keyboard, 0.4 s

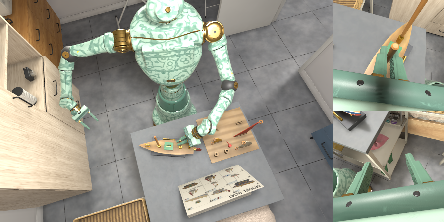R -570 1222 411, 60 62 -52, -65 0 -76, 62. L -8 1166 266, -74 63 -24, -31 -1 95, 8. Base. Camera 1414, -7 93 37, 100 7 0

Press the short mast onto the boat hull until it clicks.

L> f10 x8
